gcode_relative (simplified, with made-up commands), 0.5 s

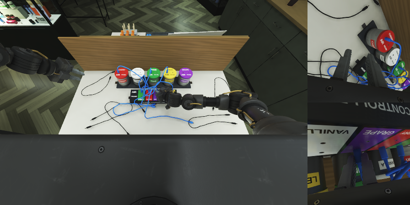R 539 -26 66, 68 45 -58, -55 84 1, 12. L 504 415 266, 43 -26 -86, 54 -69 48, 28. Base. Head 0 63. Camera 109 0 708, 46 0 -89, 0 -100 0

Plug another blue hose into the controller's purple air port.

T1 G91 G1 X0.8 Y1.6 Z18.6 A1.3 B-1.2 C-0.1 S0.0
